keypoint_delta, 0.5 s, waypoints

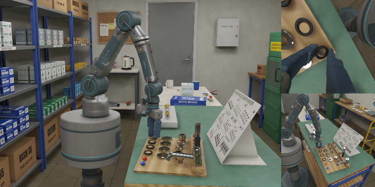R 59 496 1560, -4 100 6, -54 -7 84, 33. Base. Camera 528, 0 17 98, 100 0 0

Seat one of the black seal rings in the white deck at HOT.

R500507501511501483490498515 B500500500
